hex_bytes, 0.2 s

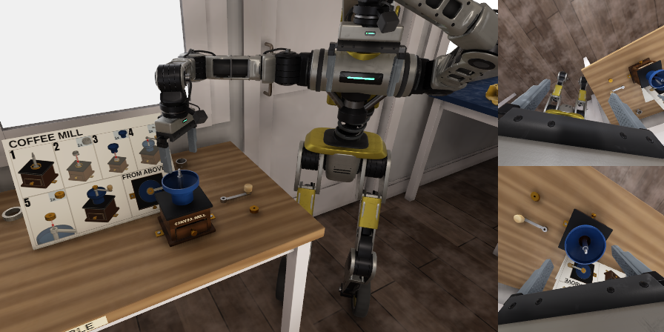R -178 411 749, 1 100 0, -38 0 -92, 110. L 227 196 656, 0 100 0, -97 0 24, 110. Base. Camera 637, 0 50 86, 100 0 0

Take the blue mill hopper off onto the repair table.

7EC84A9D181081294F012800800800800800800000800800800
